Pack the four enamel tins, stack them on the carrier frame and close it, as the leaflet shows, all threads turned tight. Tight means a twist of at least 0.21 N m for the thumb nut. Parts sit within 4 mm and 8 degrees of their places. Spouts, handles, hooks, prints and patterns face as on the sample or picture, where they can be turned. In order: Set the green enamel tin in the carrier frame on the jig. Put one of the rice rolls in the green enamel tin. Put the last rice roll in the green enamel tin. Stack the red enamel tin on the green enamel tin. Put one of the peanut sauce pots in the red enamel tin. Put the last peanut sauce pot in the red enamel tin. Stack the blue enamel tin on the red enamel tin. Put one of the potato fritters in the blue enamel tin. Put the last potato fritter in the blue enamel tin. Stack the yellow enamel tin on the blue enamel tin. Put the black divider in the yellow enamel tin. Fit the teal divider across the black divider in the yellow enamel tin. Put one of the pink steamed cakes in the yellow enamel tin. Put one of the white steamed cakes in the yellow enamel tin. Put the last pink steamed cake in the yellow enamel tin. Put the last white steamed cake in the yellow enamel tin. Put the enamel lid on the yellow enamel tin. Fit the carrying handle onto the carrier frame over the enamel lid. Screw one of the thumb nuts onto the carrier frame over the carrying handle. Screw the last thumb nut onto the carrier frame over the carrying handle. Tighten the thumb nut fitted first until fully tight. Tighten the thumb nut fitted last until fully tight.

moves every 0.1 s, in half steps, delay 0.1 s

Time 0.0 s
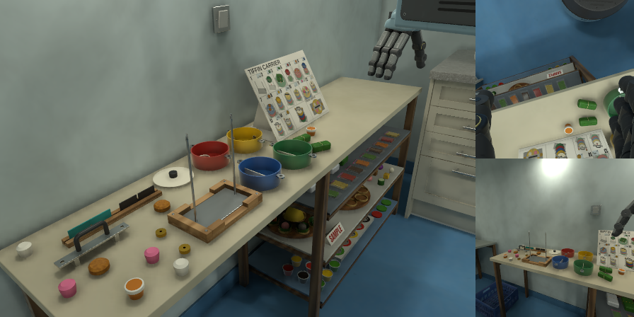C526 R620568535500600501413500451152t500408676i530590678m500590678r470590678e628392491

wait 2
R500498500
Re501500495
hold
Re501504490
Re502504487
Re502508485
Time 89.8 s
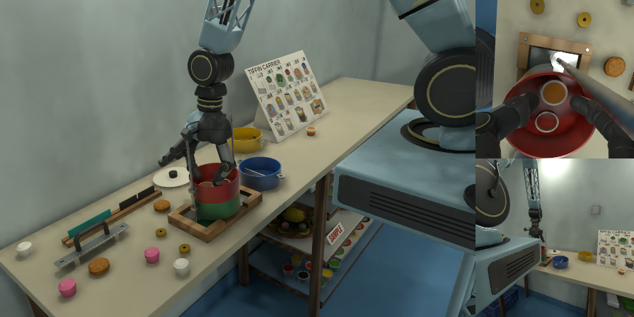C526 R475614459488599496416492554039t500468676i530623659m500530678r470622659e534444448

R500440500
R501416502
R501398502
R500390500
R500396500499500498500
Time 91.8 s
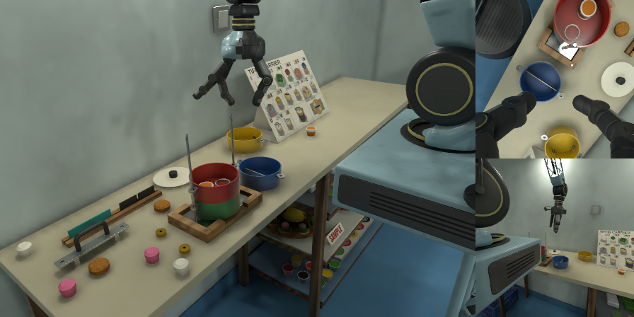C526 R500576497496599490402497518047t500464676i530622659m500534678r470622659e566431449

R563530593501466495500
R562530594501466495500
R561530592501464495500
R561532592501464495500
R562532591502464496500
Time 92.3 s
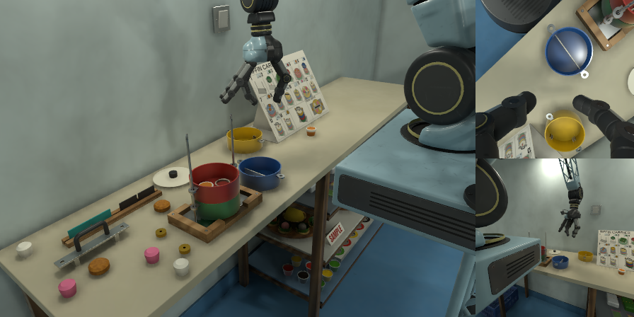C526 R518584524504599489401502484047t500464676i530622659m500534678r470622659e565437464

R561534589502466496500
R561534589504466495500
R561536589504466495500
R561536589504466495500
R562536591504466495500
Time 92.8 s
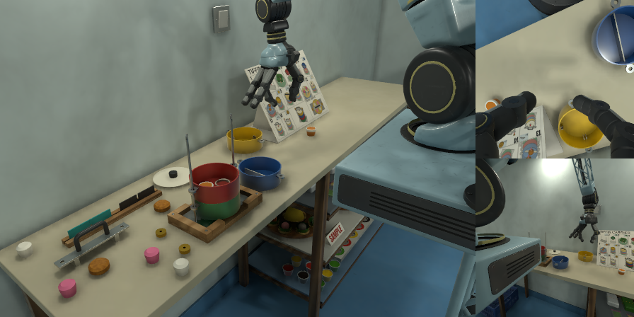C526 R534593547511599493411506454047t500464676i530622659m500534678r470622659e566444480

R561538589505468497500
R561538589505468497500
R562540586505470497500
R560540587505472497500
R557540582503474498500
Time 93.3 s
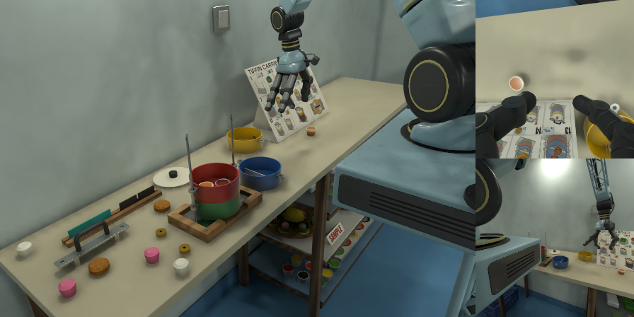C526 R550603571515599499429510430047t500464676i530622659m500534678r470622659e571454495

R551536576503476498500
R544534565503482498500
R537530553504486500500
R525532537504490500500
R515538521
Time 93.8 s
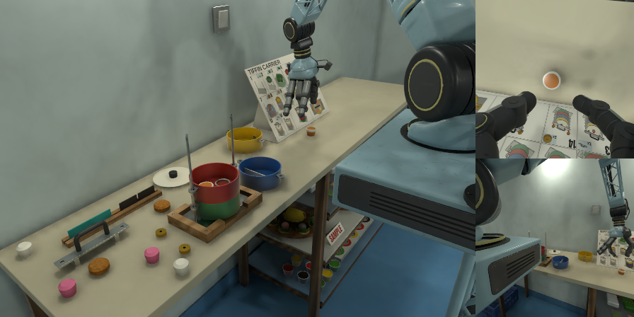C526 R563612589516599504444512418047t500464676i530622659m500534678r470622659e577465508

R504542507502496499500
R501536502
R500524500
hold
hold
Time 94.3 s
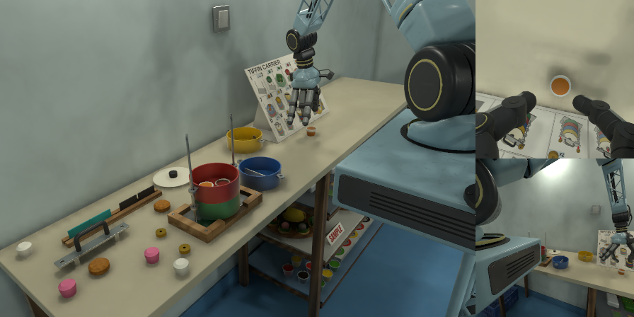C526 R565621592517598505446514417047t500464676i530622659m500534678r470622659e577470512

hold
hold
R497518499
R496536500
R496554500
